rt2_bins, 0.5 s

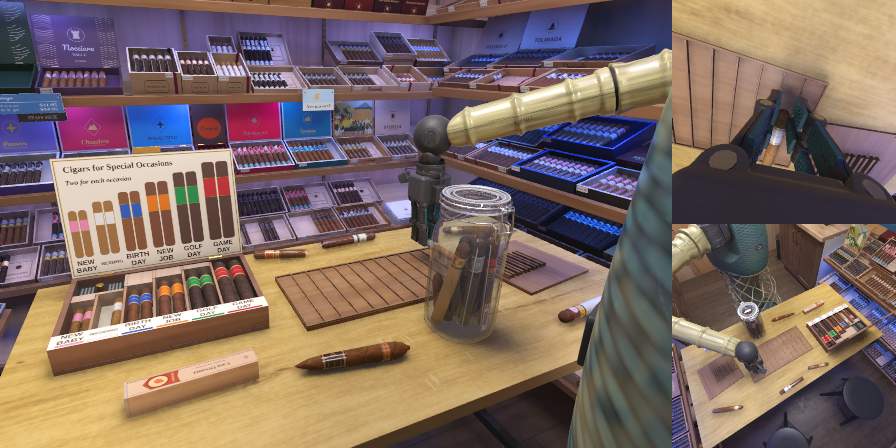R 693 -521 821, 0 0 -100, -28 -96 1, 18. Base. Camera 156 228 1189, 70 -62 -36, -66 -76 1

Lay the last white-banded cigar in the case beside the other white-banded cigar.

0 155 204 148 125 119 127 223 128 128 128
